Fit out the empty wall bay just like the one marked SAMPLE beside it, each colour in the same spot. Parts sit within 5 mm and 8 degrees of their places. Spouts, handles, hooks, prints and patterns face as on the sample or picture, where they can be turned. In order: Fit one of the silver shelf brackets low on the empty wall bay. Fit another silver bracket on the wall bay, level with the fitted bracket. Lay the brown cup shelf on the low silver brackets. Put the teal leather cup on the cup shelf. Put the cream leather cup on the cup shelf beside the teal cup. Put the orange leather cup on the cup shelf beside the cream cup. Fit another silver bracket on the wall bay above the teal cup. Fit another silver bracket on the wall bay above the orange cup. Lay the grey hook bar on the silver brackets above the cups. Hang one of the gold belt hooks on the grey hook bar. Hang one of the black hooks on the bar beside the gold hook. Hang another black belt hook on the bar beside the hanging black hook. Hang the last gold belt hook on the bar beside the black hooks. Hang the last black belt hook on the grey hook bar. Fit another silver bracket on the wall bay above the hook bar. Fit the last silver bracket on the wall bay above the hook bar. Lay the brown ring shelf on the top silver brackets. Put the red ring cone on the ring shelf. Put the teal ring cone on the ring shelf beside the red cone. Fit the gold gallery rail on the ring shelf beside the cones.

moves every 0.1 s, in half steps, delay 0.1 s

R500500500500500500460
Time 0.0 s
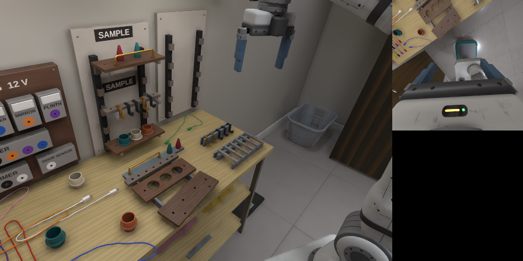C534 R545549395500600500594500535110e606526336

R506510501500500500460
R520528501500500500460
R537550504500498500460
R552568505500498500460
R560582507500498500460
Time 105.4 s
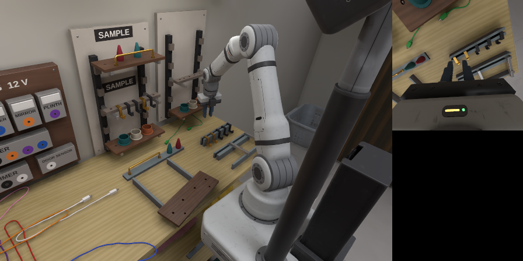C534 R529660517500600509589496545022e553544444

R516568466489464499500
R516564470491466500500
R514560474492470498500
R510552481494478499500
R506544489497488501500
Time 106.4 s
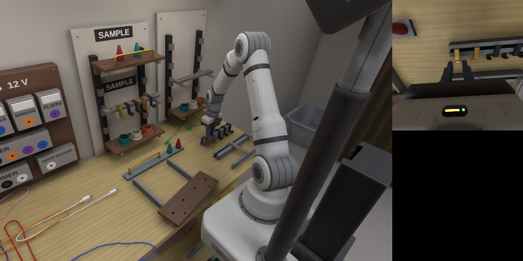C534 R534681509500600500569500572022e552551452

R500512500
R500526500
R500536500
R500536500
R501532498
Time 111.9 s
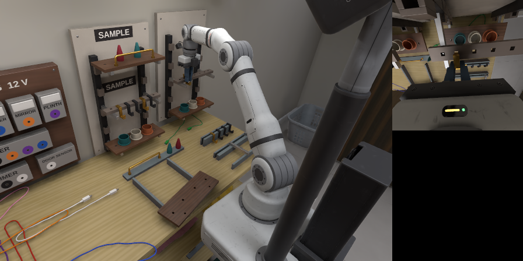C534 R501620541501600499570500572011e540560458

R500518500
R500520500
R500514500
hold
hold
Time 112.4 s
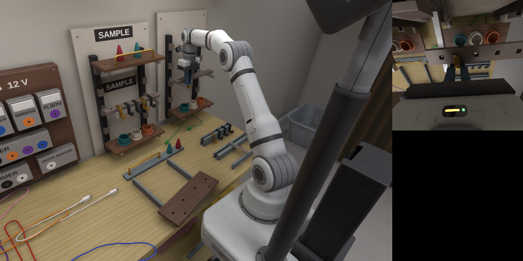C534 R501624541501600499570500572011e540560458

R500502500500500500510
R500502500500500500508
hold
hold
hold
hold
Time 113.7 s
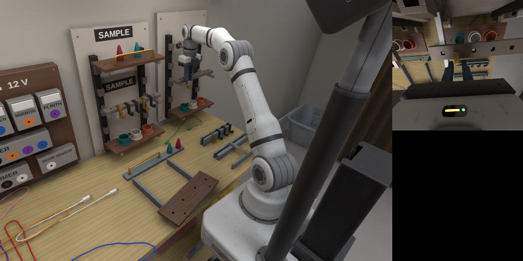C534 R503617541501600499569500572019e542558456

R560550482
R572574480
R575582479
R576584477
R576584477
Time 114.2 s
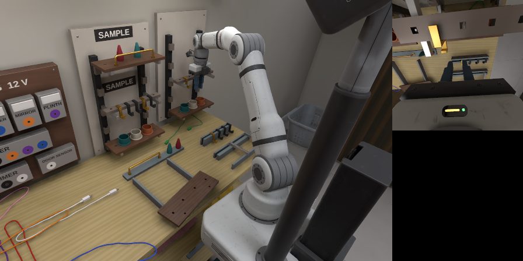C534 R519632536500600499569500572022e550551452

R576582477502500501500
R576584477
R573586478
R568590480
R564594482
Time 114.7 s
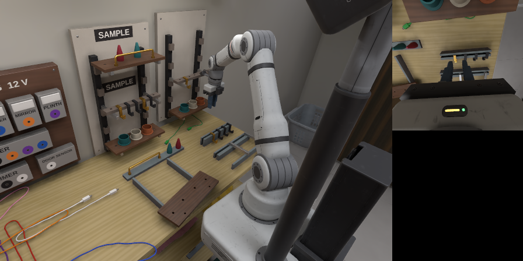C534 R538654530500600500570500572022e557550452

R560594482
R549586485
R535576489
R522562493
R511548497
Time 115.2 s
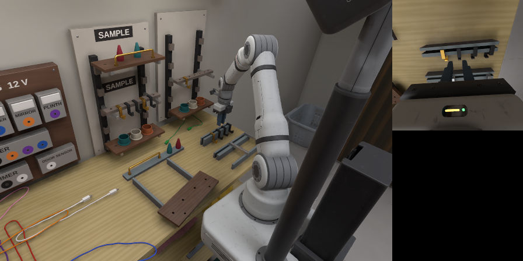C534 R550676527500600500570500572022e561556460

R504526500
hold
R500500500
hold
hold
hold
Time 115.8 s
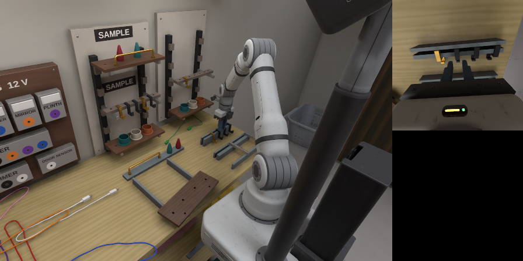C534 R551681527500600500570500572022e561557461

R500512500
R500526500
R500536500
R500536500
R501532498
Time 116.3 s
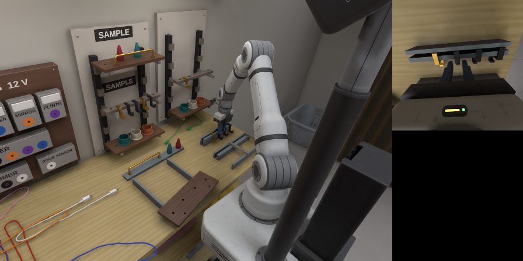C534 R551687527500600500570500572022e561561464

R501528498
R500518500
hold
R500500500
R500500500500500500478
R500500500
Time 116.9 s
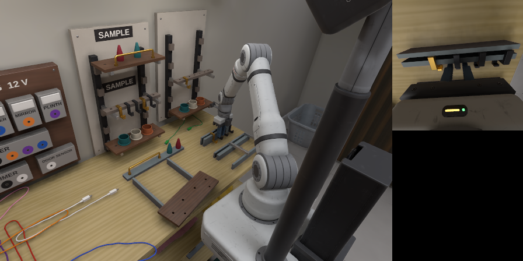C534 R551691527500600500570500572022e560563466

hold
hold
hold
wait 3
R500480500
R500460500
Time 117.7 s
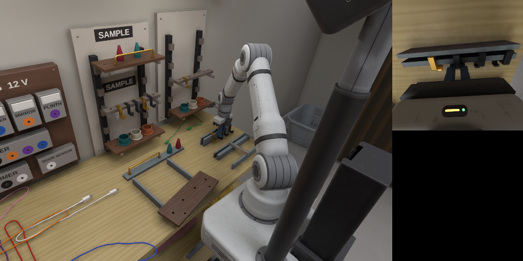C534 R551691527500600500570500572011e560562466

R501444498
R502440496
R501428494
R500414491
R499400488
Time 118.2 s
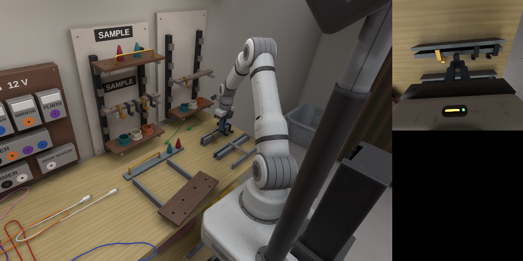C534 R551676526500600500570500572011e562553457

R499392488
R501388489
R502388488
R500390487
R500390487
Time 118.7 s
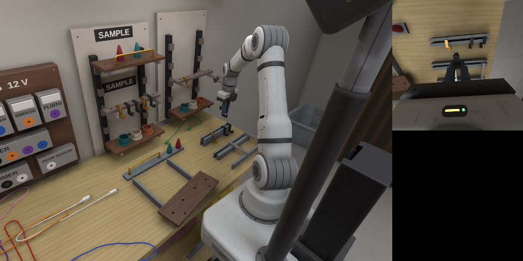C534 R551648523500600500570500572011e564541442

R497388489
R492390494498500499500
R473398508
R452410522
R431438540
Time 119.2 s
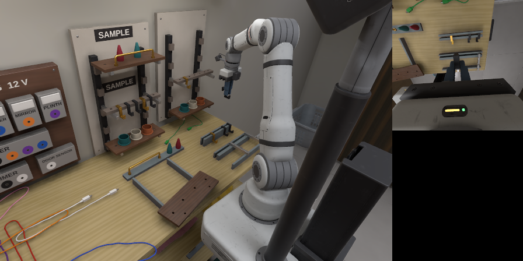C534 R548620522500600500570500572011e563537435

R416464550
R409492560
R407506563500500500500
R408512562
R411512559
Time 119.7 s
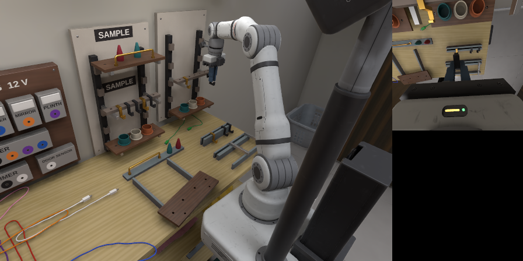C534 R526614535501600499570500572011e552549450

R425512551
R443512542
R458514532
R471516525500500500500
R483512516
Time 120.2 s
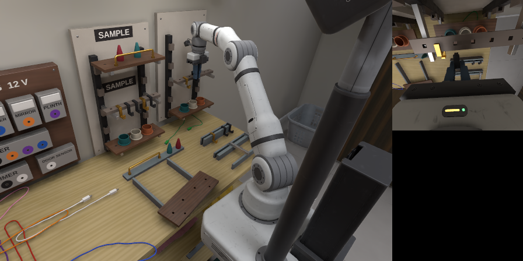C534 R510617547501600499570500572011e543563462

hold
hold
hold
hold
R500500500
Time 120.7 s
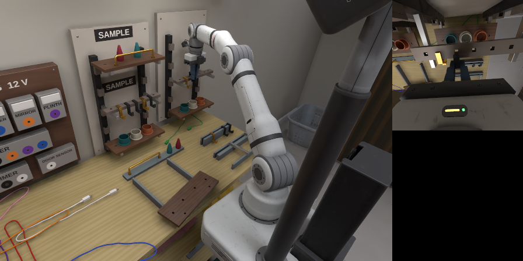C534 R509619548501600499570500572011e543565463

hold
hold
R497504501
R496510503
R496514503
R499516502
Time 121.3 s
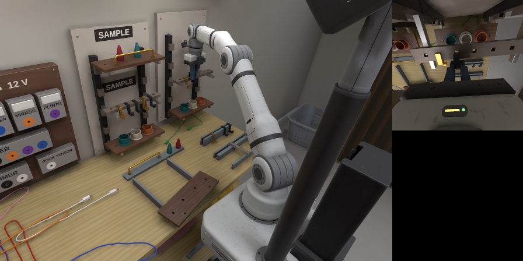C534 R508620548501600499569500572011e542565463

R500518500
R500518500
R500512500
hold
hold
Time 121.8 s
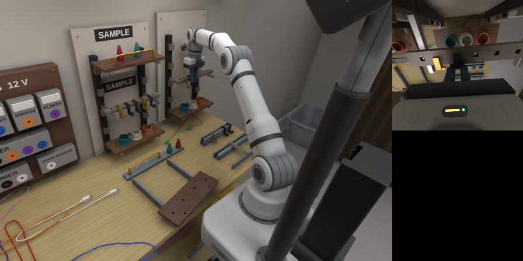C534 R508624549501600499569500572011e542565463

hold
hold
R502502501
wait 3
R500502500500500500510
R500502500500500500508
hold
R500500500
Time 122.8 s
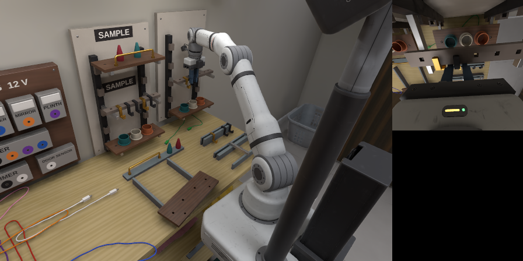C534 R508624549501600499569500572019e542565463

hold
hold
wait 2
R501480498
R504460497
R512454495
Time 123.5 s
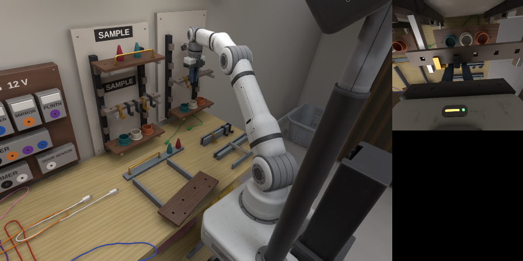C534 R508620549501600499569500572019e543565463

R524470490500500500504
R543510487
R560550485
R573574482
R578582481
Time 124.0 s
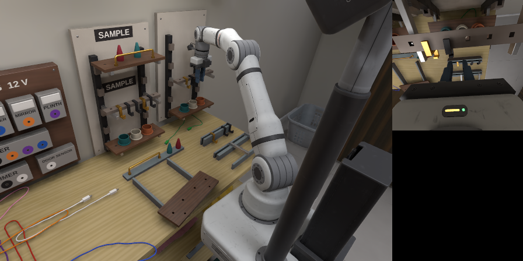C534 R520626545501600499569500572023e549558458

R579582479502500501500
R579584479
R578582481
R576586482
R573586482
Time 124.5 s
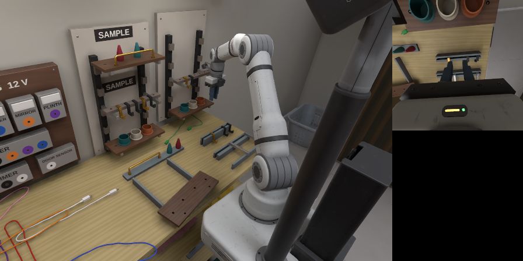C534 R540647541500600500569500572023e558553457

R571588482
R569592482
R563594484
R550588488
R539578491502500501500
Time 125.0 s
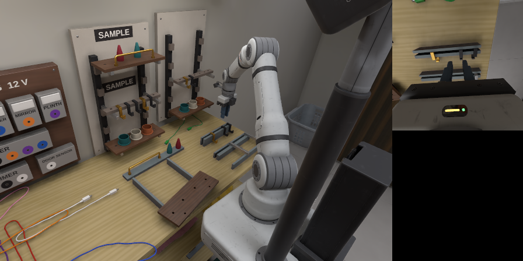C534 R556671537500600500569500572023e564558462

R523564494
R511548497
R503526499
hold
hold
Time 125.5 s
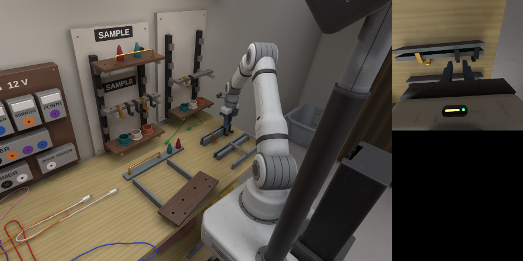C534 R559681536500600500569500572023e566562466

hold
R500500500
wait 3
R500512500
R501526498
R501536498
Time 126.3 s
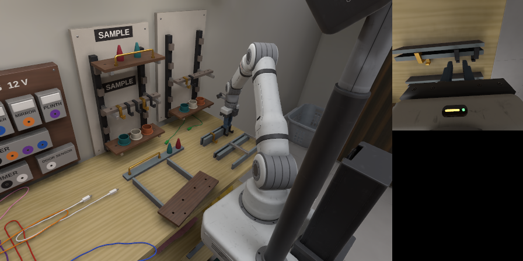C534 R559683536500600500569500572023e566563467

R500536500
R500532500
R500528500
R500518500
hold
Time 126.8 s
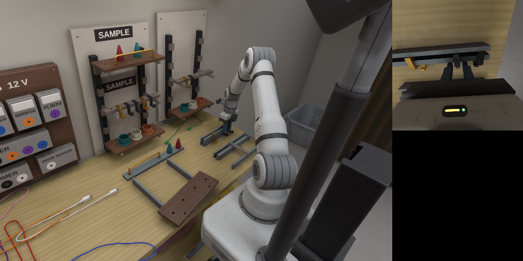C534 R559691536500600500569500572023e565567470

hold
R500498500500500500477
hold
hold
hold
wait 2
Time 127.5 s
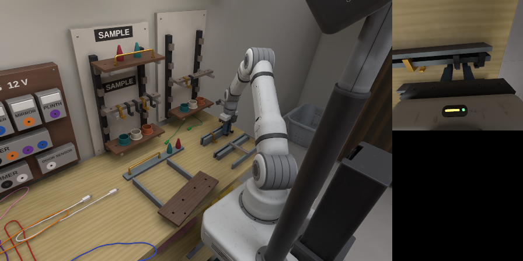C534 R559691536500600500569500572014e565567470

hold
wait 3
R501480498
R501460498
R501444498
R499440497
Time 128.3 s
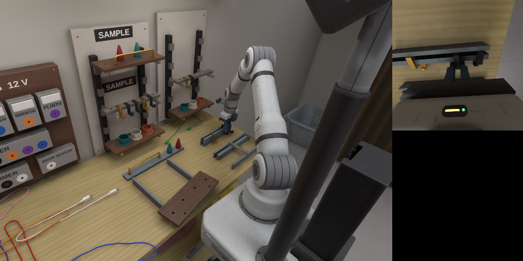C534 R560686536500600500569500572011e566563467

R500428496
R500414491
R500400487
R499392486498500499500
R499388486
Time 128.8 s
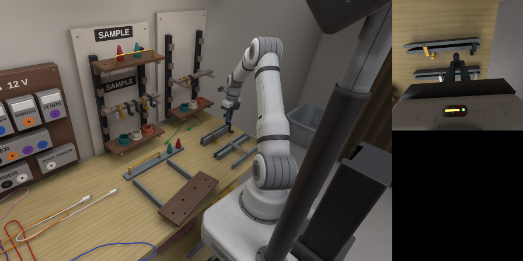C534 R560665534500600501569500572011e566552456

R499388488
R500388487
R499390486
R495390488
R488390493
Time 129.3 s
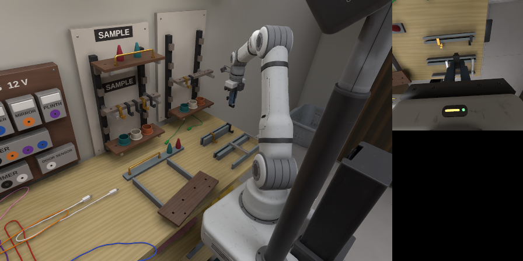C534 R559636530500600500569500572011e567542443

R472398505498500499500
R451410519
R428438536
R413466548
R405492558
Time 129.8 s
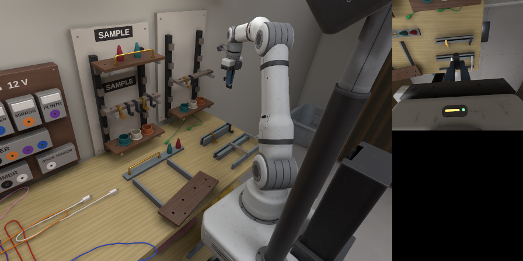C534 R548614534501600499569500572011e562544445

R404506560500500500500
R407512559
R411512556500500500500
R424512548
R440514540
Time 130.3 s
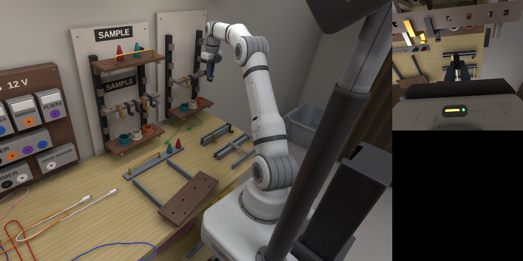C534 R524616549502600499569500572011e549561462

R458514532
R469516524
R483510516
hold
hold
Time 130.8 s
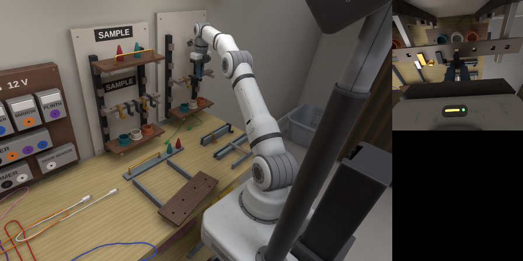C534 R515619555501600499569500572011e545572469

hold
R500500500
hold
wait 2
R499504502
R496510503
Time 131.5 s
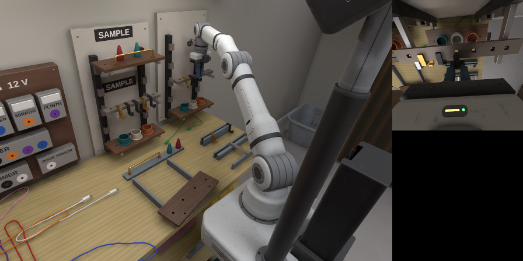C534 R515619555501600499569500572011e545572469

R496514503
R499516502
R500518500
R500518500
R500512500
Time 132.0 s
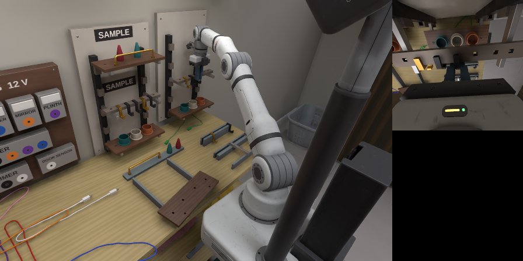C534 R515624556501600499569500572011e545572469

hold
hold
R500502500500500500510
R500502500500500500508
hold
hold
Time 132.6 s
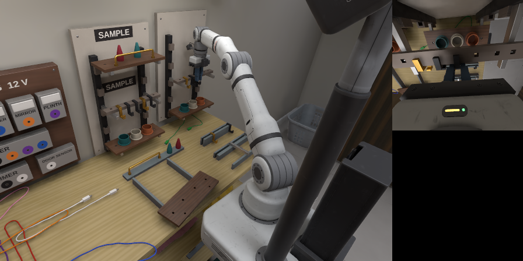C534 R515624556501600499569500572021e545572469

hold
hold
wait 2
R504480497
R505462496
R506454492503500504500
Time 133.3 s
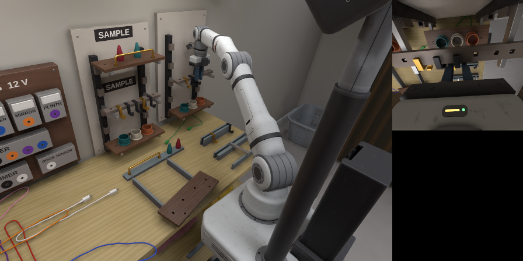C534 R515620556501600499569500572019e545572469

R509466487504500505503
R516498479507500508500
R520534472511500513500
R526564464516500517500
R531576455521500520500
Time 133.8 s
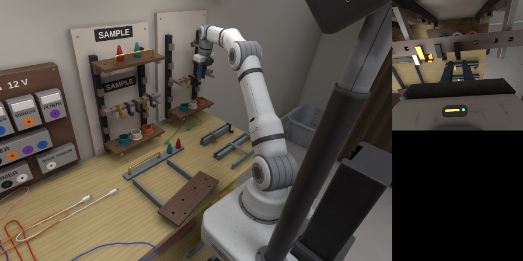C534 R519623550492599507569500572022e551556458

R534584450522500523500
R535588448523500524500
R536590449523500524500
R534586450522500523500
R531574455519500519500
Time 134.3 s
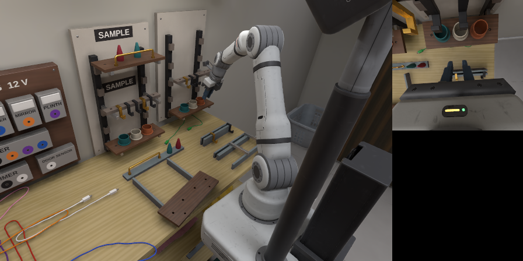C534 R527645538472592527569500572022e561543444

R527564462516502517500
R523554469513500514500
R520546475512500511500
R517540477510500510500
R515538476509500509500
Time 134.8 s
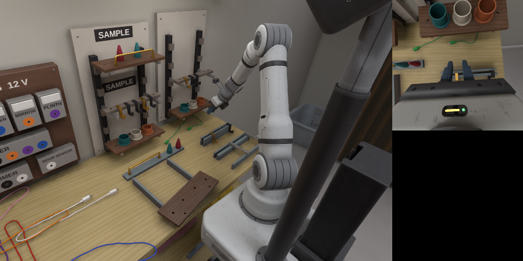C534 R533659530461584538569500572022e565543444

R514538478509500509500
R514538478510500510500
R515538476509500512500
R518540475511500513500
R518544475512500511500
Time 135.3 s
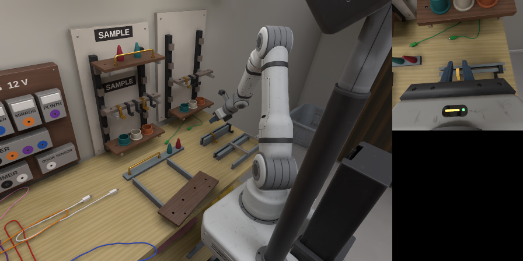C534 R537669524453576545570501572022e568545449

R518546475512500511500
R512546482
R507540490504500505500
R502526496
R501510498502498501500
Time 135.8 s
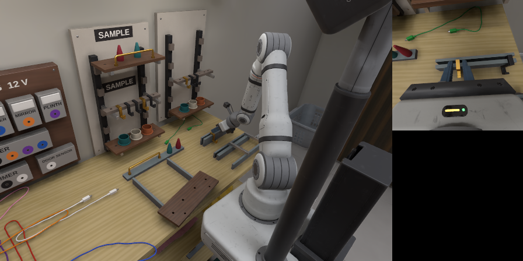C534 R540679520449570549570500572022e571552456

hold
hold
hold
R500512500
R500524500
R500530500
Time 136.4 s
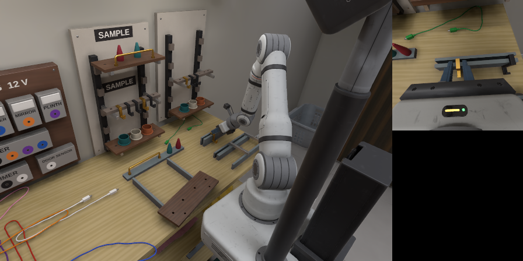C534 R540681520448570549569500572022e571554458

R500526500
R501516498
hold
hold
R500500500500500500478
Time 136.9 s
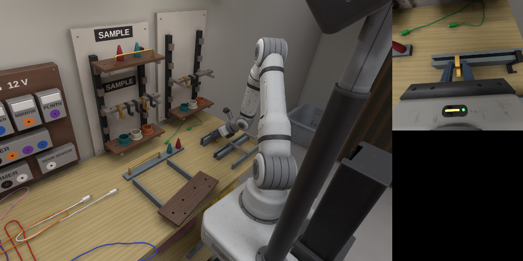C534 R540685520448570549569500572022e571556461

hold
hold
hold
hold
hold
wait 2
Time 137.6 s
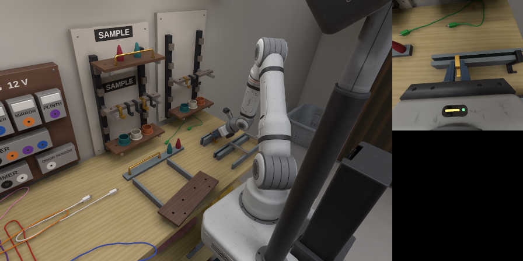C534 R540685520448570549569500572011e571556461

R500480500
R500460500
R503446499
R503440499
R506426501
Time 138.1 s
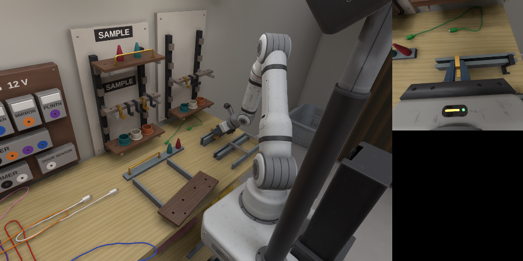C534 R540676520448570549569500572011e571550454

R510412503
R512400502
R514392503
R514388503
R514388503
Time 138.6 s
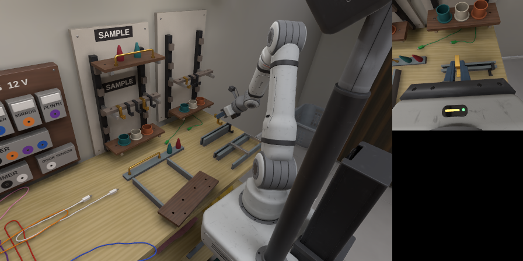C534 R543650521448570549569500572011e573536434

R514388503
R514388503
R511388506
R507390513
R495398531
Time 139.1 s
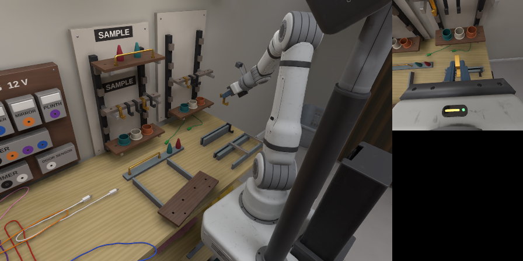C534 R546622522449571549569500573011e573529416

R481412551
R463438573498500499500
R448466588
R440490595
R440504595
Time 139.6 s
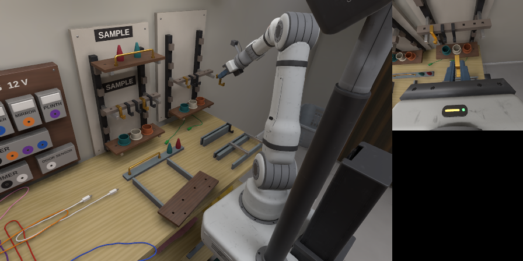C534 R537608540449572548569500573011e571533425

R439510592
R441510589
R450512575
R459512560
R468514542
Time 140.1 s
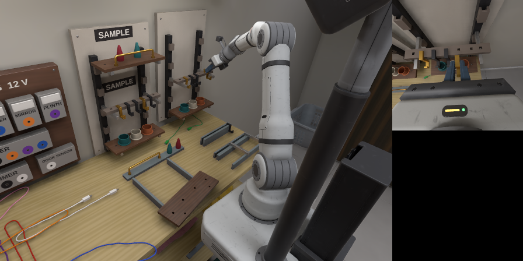C534 R524611560449572548569500573011e565542444

R472516530
R483512518
hold
hold
hold
